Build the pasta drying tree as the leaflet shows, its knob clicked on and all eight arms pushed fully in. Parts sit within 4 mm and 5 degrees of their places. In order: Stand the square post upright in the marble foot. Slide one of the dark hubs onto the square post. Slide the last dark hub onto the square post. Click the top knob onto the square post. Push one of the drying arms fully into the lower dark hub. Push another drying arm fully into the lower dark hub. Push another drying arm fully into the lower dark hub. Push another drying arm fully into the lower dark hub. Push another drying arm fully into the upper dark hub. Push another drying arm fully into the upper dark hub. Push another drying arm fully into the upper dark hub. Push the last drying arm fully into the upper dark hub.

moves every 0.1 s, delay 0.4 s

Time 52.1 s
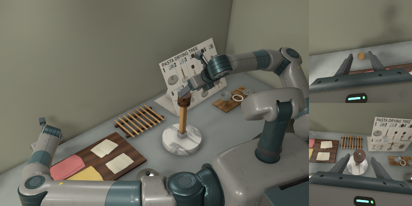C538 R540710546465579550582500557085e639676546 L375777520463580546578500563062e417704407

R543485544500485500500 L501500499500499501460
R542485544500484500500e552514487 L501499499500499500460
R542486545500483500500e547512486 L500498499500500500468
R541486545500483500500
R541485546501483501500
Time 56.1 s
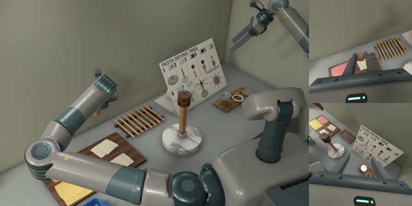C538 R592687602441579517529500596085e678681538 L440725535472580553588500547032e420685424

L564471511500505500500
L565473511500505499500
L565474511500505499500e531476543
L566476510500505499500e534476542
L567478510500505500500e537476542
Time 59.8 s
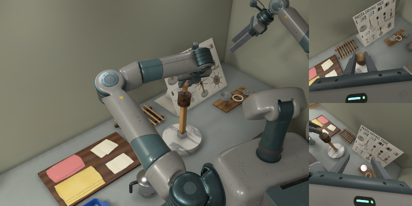C538 R592687602441579517529500596085e678681538 L534706551484580557597500526032e465661482

hold
hold
hold
hold
L499502498e499501500
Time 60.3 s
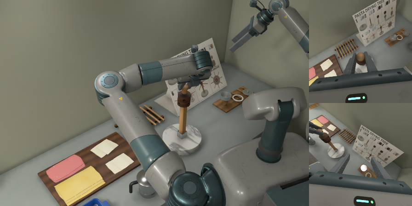C538 R592687603441579517529500596085e678681538 L533709550484580558597500526032e465663482

L499506498e498503500
L499509498e499505501
L500510499e499507502
L500511499
L499513499
L499514499
L498512499
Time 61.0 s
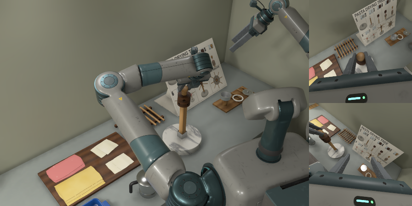C538 R592687602441579517529500596085e678681538 L533711550485580558597500526032e464663482

L498508499
L498504499
L499500499
L499496499
hold
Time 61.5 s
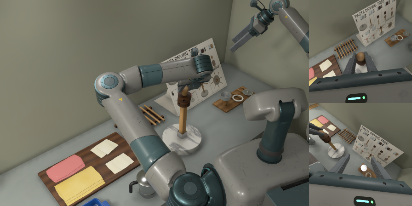C538 R592687602441579517529500596085e678682538 L534711550484579559597500526032e464664482

L499495498500500500500
hold
hold
hold
hold
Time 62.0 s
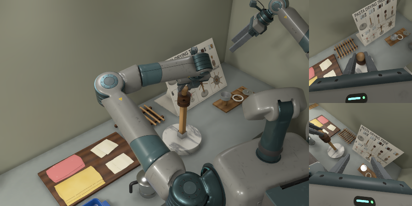C538 R592687603441579517529501596085e678682538 L533711551485580558597500526032e464664482

hold
L500501498
L500503498
hold
L499501498500500500529
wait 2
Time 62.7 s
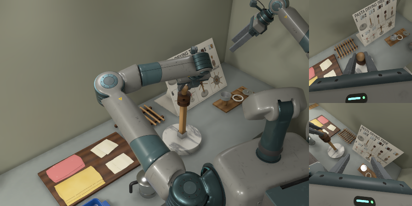C538 R592687603441579517529500596085e678681538 L533711550485580558597500526032e464664482

hold
hold
hold
L501490492
L503481486
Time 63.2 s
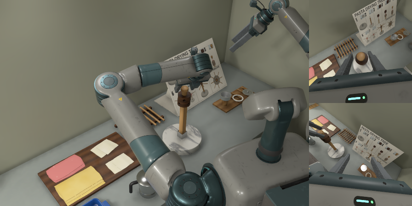C538 R592687602441579517529500596085e678681538 L533711550485580558597500526061e464664482

L502474484
L499475488500499500500
L491480501500498500500
L483488516499496499500
L474499532499495499500
L469511543499494499500
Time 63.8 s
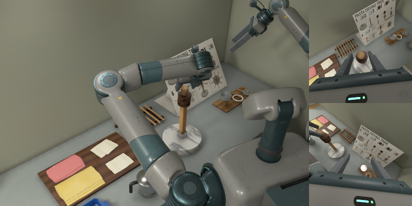C538 R592687602441579517529501596085e678681538 L534705547485580558597500526061e464659480

L468523548499493500500e500521509
L469532548499493500460e503523511
L471539546500493500460
L473544544500494500472
L475548542500494499500
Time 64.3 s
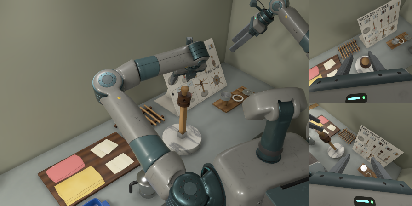C538 R592687603441579517529500596085e678681538 L527703555482581556595499531061e463661480

L476550539500494499500
L477553536500493499500
L478555534500493500500
L480557532499493500500
L481558530499492500500
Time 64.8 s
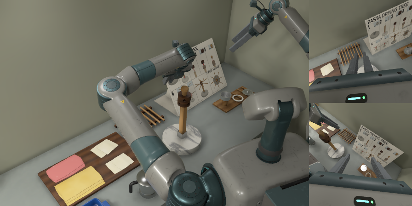C538 R592687603441579517529500596085e678681538 L514721577477583551591500541018e466675487

L483559528499492499500
L483560526500491499500
L485560523500491499500
L486557520500491499500
L489547515499492500500
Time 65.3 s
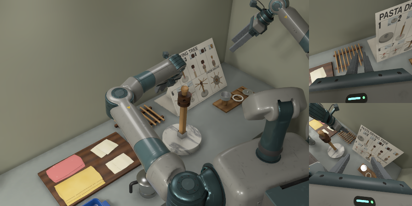C538 R592687603441579517529500596085e678681538 L506743591473584547587500550018e471686492

L492534511500494500500
L496519505
hold
hold
L500499499
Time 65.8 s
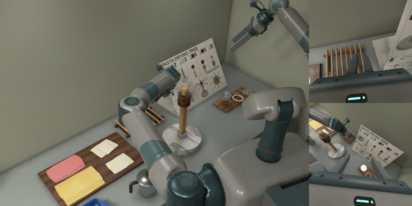C538 R592687603441579517529500596085e678681538 L499768601468585541579500561018e481701497

hold
hold
hold
hold
L496507503500499500500
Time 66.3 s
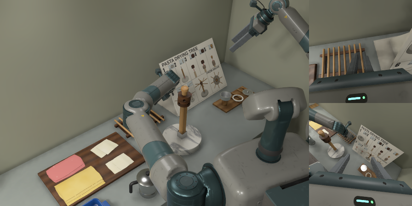C538 R592687602441579517529500596085e678681538 L498773603467585541578500563018e484705498

L493516508
L493524508
L494525506500500500500
L497523502
L498519500
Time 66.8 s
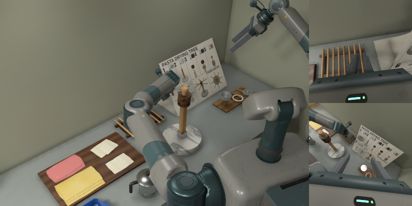C538 R592687602441579517529500596085e678681538 L497775604467585540577500564018e486706499

L499513498
hold
hold
hold
L500498498500500500482
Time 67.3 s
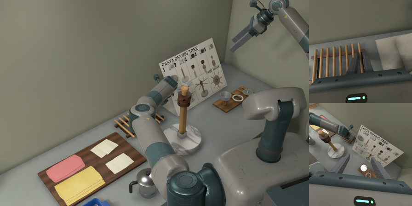C538 R592687602441579517529500596085e678681538 L496784606467586540577500564018e489711499

hold
L500499498
hold
hold
hold
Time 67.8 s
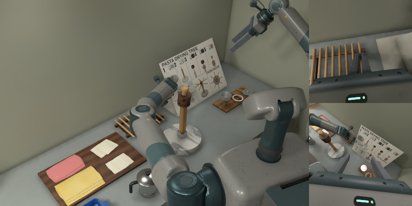C538 R592687602441579517529500596085e678681538 L496785606467585540577500564009e490712499

L500487498
L500474497
L502455493501500498500
L505444487501500497500e479467494
L510437482502500497500
L514435480502500497500
L521437478
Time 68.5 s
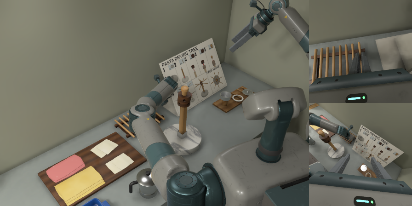C538 R592687603441579517529501596085e678681538 L496782606467585540577500564009e489710499

L526438478501499498500
L532441477501499498500
L537444476
L541449475501500498500
L546453474
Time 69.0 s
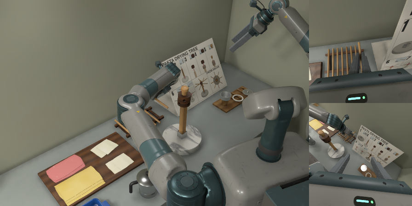C538 R592687602441579517529500596085e679681538 L501757600470585543577495563009e479695496

L549458472
L553462471500500499500
L555467469
L556471468500500499500
L556476465e530481506
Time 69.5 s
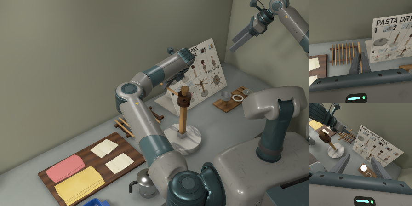C538 R592687602441579517529501596085e679681538 L516734590472585544577492564009e479682496

L555482462500500499500
L553488458501500499500
L550493453501500498500e522484502
L540499448e516480499
L530505443500500498500e507474494
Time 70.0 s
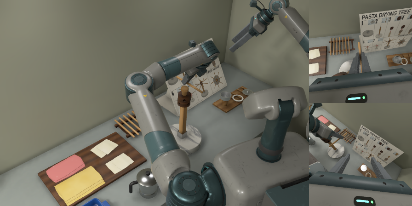C538 R592687603441579517529501596085e678681538 L539721577472585545577491564009e489673498

L512512439500499498500e493478491
L496516438501499497500e481485489
L480518441501499497500e468498489
L472518447501500497500e462504488
L471515459500500497500e465508489
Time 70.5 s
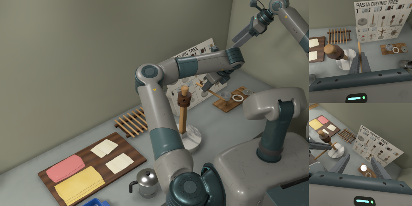C538 R592687603441579517529501596085e678681538 L560718558474584547577489563009e497664498

L476511470500500498500
L485506483
L493502491
hold
hold
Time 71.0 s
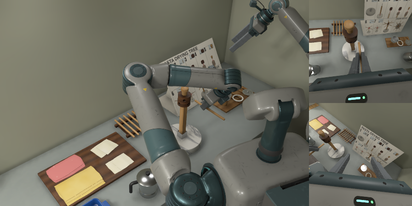C538 R592687602441579517529500596085e678681538 L553726533478584549576483563009e483662492

hold
hold
hold
L495499502
L492500506501501500500
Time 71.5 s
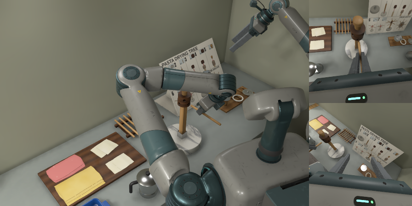C538 R592687603441579517529501596085e678681538 L550727530478584549576483563009e481662491

L489500508
L490500509
L490499510500500499500
L489498511499499499500
L490498511499499498500
L491498509
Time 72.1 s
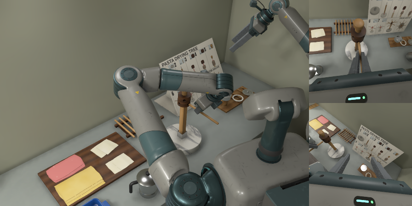C538 R592687603441579517529500596085e678681538 L548727533478584549576483563009e479663490

L495499504501499500500
L499499499
L501500496502499502500
L502500496502500502500
L502500496
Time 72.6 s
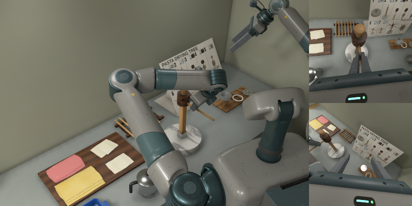C538 R592687603441579517529500596085e678681538 L544727537479585548575482563009e475664489

L501500497
hold
hold
hold
L500499498500500500512
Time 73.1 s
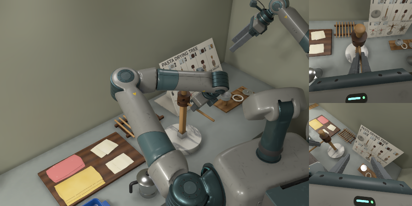C538 R592687603441579517529501596085e678681538 L544727537477584550575483563009e476664489

hold
hold
L499499499
hold
hold
L501488496
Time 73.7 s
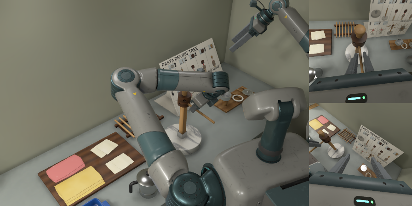C538 R592687603441579517529500596085e678681538 L545727537477584550575483563021e476664490

L501475493500500500497
L498459494
L492451498499500500500
L484447508498500500500
L476449519496500500500e489479484
L469460530496500500500
